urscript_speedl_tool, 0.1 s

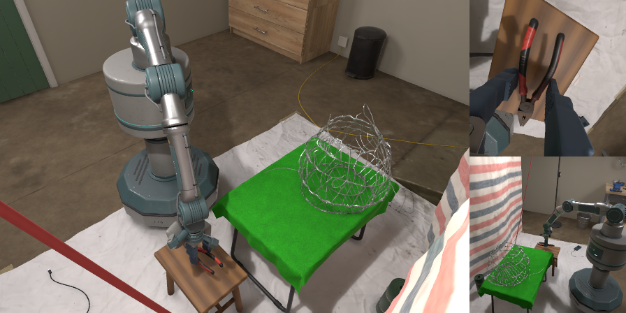R -138 1016 600, -6 100 -6, -64 -8 -76, 50. Camera 1394, 0 67 74, 100 0 0

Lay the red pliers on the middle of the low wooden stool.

speedl(in_tool([-0.009, -0.002, 0.112, 0.00, 0.00, 0.00]), a=5)
rq_move(140)
